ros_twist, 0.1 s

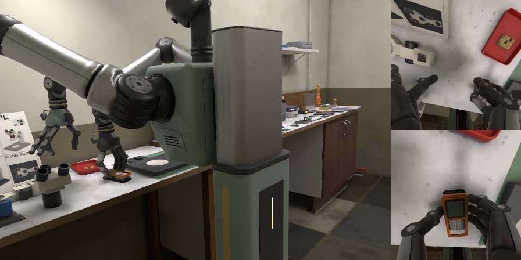R 451 103 32, -5 -4 -100, 23 -97 3, 43, tips 0 -31 145, 23 29 146, 0 29 147, -23 29 147. L 524 246 135, 1 0 -100, 22 -97 0, 70, tips 0 44 144, 23 -103 129, 0 -43 145, -23 -103 129. Base. Camera -578 661 372, 70 -69 -17, -70 -71 -4

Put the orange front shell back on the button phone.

right_twist: {linear: {x: 0.000, y: 0.002, z: -0.020}, angular: {x: -0.02, y: 0.05, z: -0.04}}
right_gripper: {position: 0.027}
right_thumb: {thumb_x: 0.000, thumb_y: 0.000, thumb_z: 0.000}
right_index: {index_x: 0.000, index_y: 0.000, index_z: 0.000}
right_middle: {middle_x: 0.000, middle_y: 0.000, middle_z: 0.000}
right_ring: {ring_x: 0.000, ring_y: 0.000, ring_z: 0.000}
left_twist: {linear: {x: 0.000, y: 0.000, z: 0.000}, angular: {x: 0.00, y: 0.00, z: 0.00}}
left_gripper: {position: 0.070}
left_thumb: {thumb_x: 0.000, thumb_y: 0.000, thumb_z: 0.000}
left_index: {index_x: 0.000, index_y: 0.000, index_z: 0.000}
left_middle: {middle_x: 0.000, middle_y: 0.000, middle_z: 0.000}
left_ring: {ring_x: 0.000, ring_y: 0.000, ring_z: 0.000}
cmd_vel: {linear: {x: 0.000, y: 0.000}, angular: {z: 0.00}}
